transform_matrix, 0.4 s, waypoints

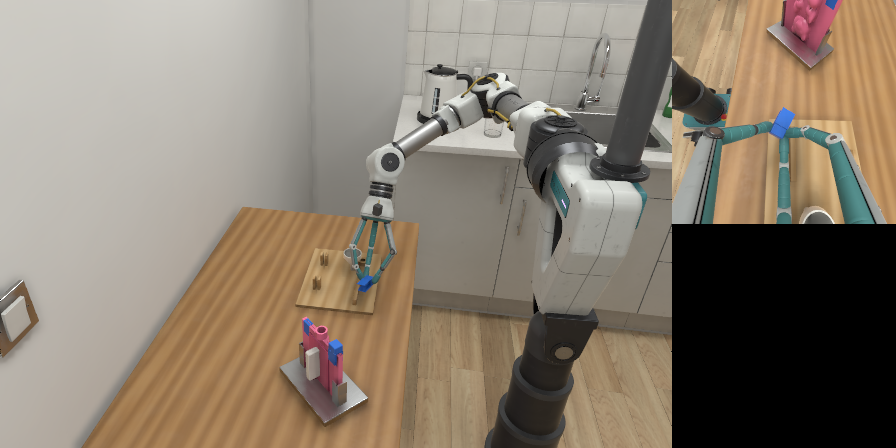R 398 -232 85, 11 51 -85, 88 -45 -16, 14, tips 0 -26 200, 5 5 200, -7 4 200. Base. Camera 332 834 894, 11 -85 -52, -99 -13 0
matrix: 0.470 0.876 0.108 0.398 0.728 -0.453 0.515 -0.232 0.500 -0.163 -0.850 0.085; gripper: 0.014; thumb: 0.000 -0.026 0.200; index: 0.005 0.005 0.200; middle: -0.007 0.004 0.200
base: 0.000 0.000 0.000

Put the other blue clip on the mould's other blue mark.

matrix: 0.879 0.410 0.241 0.412 0.229 -0.809 0.541 -0.190 0.418 -0.421 -0.805 0.120; gripper: 0.000; thumb: 0.000 -0.013 0.197; index: 0.001 -0.003 0.198; middle: -0.003 -0.005 0.197
